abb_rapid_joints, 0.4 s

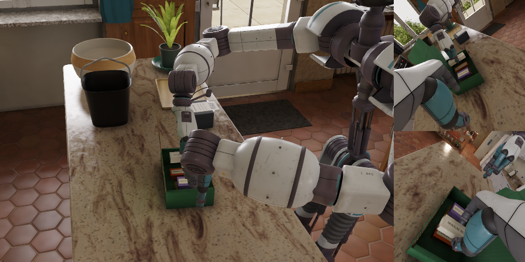R joints 76 45 -77 106 86 -57 -27, 619 -53 95, 10 -3 -99, 15 99 -1, 16, tips 21 32 153, 23 83 154, 9 55 79. L joints 87 52 -79 89 116 -74 -63, 667 229 173, 0 1 -100, 8 100 1, 38, tips 21 -18 153, 22 -98 155, 9 -55 93. Torso joints 569. Base. Camera 947 1042 938, -27 -79 -55, -95 30 3
T_ROB_R: MoveAbsJ [75.9,45.2,-76.6,106.3,86.0,-57.0,-27.3], vmax, fine, tool0;
T_ROB_R: g_MoveTo 16.4;
T_ROB_R: Set_thumb [21.3,32.5,152.7];
T_ROB_R: Set_index [22.7,83.4,154.4];
T_ROB_R: Set_middle [8.9,55.1,78.7];
T_ROB_L: MoveAbsJ [86.8,52.4,-79.5,88.8,116.0,-74.4,-62.8], vmax, fine, tool0;
T_ROB_L: g_MoveTo 37.9;
T_ROB_L: Set_thumb [21.2,-18.1,153.4];
T_ROB_L: Set_index [21.8,-98.3,154.9];
T_ROB_L: Set_middle [8.6,-54.6,92.9];
Set_torso [568.6];
Set_base [0.0,0.0,0.0];

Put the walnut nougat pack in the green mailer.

T_ROB_R: MoveAbsJ [72.8,44.1,-78.0,104.5,83.2,-53.8,-28.5], vmax, fine, tool0;
T_ROB_R: g_MoveTo 1.9;
T_ROB_R: Set_thumb [21.8,36.4,152.2];
T_ROB_R: Set_index [23.2,79.4,154.0];
T_ROB_R: Set_middle [8.9,56.1,78.7];
T_ROB_L: MoveAbsJ [86.7,52.4,-79.4,88.8,116.1,-74.3,-62.9], vmax, fine, tool0;
T_ROB_L: g_MoveTo 37.8;
T_ROB_L: Set_thumb [21.3,-17.8,153.4];
T_ROB_L: Set_index [21.8,-98.1,154.9];
T_ROB_L: Set_middle [7.9,-54.5,93.1];
Set_base [0.0,-0.1,0.0];
